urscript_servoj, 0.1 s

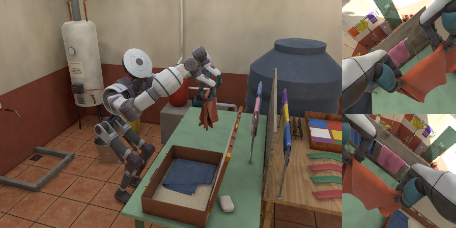R joints 142 40 -68 86 83 -90 28, 829 -168 419, -1 0 -100, 95 32 -1, 4, tips 20 37 153, 30 62 155, 5 61 154. L joints 144 26 -69 90 71 -102 59, 793 17 422, 0 0 -100, -100 -1 0, 2, tips 21 -41 153, 29 -63 155, 6 -63 153. Torso joints 275. Base. Camera 1439 -1699 1114, -45 78 -44, 87 49 -2
servoj([2.4822, 0.6989, -1.1934, 1.4962, 1.4428, -1.5731, 0.4805]) # right
rq_move(247) # right
set_thumb([0.020, 0.037, 0.153]) # right
set_index([0.030, 0.062, 0.155]) # right
set_middle([0.005, 0.061, 0.154]) # right
servoj([2.5067, 0.4499, -1.1979, 1.5681, 1.2469, -1.7809, 1.0338]) # left
rq_move(252) # left
set_thumb([0.021, -0.041, 0.153]) # left
set_index([0.029, -0.063, 0.155]) # left
set_middle([0.006, -0.063, 0.153]) # left
set_torso([0.275])
set_base([0.000, 0.000, 0.0000])

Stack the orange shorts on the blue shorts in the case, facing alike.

servoj([2.4807, 0.7005, -1.1933, 1.4959, 1.4430, -1.5725, 0.4779]) # right
rq_move(255) # right
set_thumb([0.025, 0.070, 0.141]) # right
set_index([0.029, 0.040, 0.145]) # right
set_middle([0.007, 0.051, 0.149]) # right
servoj([2.5067, 0.4496, -1.1990, 1.5676, 1.2460, -1.7820, 1.0325]) # left
rq_move(255) # left
set_thumb([0.025, -0.074, 0.140]) # left
set_index([0.029, -0.041, 0.145]) # left
set_middle([0.007, -0.055, 0.149]) # left
set_base([0.004, -0.014, -0.0002])
